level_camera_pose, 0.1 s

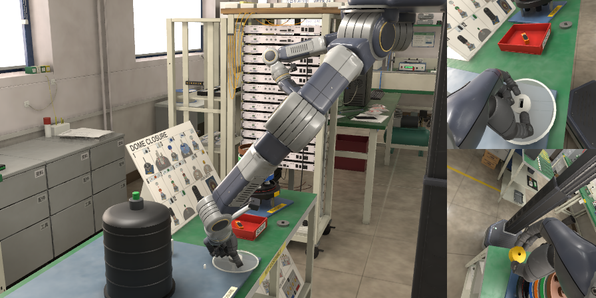R 273 323 1761, 0 100 0, 71 0 -70, 24, tips 15 25 124, 24 63 125, 6 64 125, -10 43 56, -22 42 51. L 35 601 1160, 36 93 10, 28 -1 -96, 20, tips 17 -22 106, 17 -69 107, 7 -43 73, -10 -40 65, -21 -39 59. Base. Camera 611, 0 25 97, 100 0 0
R568581690500600500571500430024t500500500i500500500m500500500r500500500l500500500 L509650540536593510528499404020t500500500i500500500m500500500r500500500l500500500 B500500500

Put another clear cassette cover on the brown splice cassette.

R568581690500600500571500430009t502517496i498489496m500494498 L509650540536593510528500404004t500495498i500505499m500500497r500500497l501499498
